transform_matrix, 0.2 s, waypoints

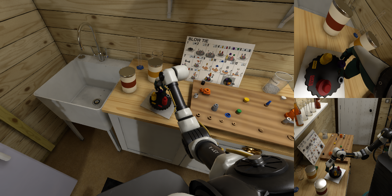R 572 -316 971, -1 -1 -100, 98 22 -1, 34, tips 15 22 124, 24 71 125, 6 71 125, -10 41 61, -22 40 54. Base. Head -21 48. Camera 65 -33 1548, 62 -24 -75, -36 -93 0
matrix: -0.220 0.976 -0.006 0.572 0.976 0.220 -0.009 -0.316 -0.007 -0.008 -1.000 0.971; gripper: 0.034; thumb: 0.015 0.022 0.124; index: 0.024 0.071 0.125; middle: 0.006 0.071 0.125; ring: -0.010 0.041 0.061; little: -0.022 0.040 0.054
base: 0.000 0.000 0.000
head: -0.367 0.839

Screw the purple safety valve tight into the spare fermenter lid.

matrix: -0.658 0.753 -0.002 0.572 0.753 0.658 -0.002 -0.316 0.000 -0.003 -1.000 0.972; middle: 0.006 0.072 0.125; ring: -0.010 0.040 0.064; little: -0.021 0.040 0.057
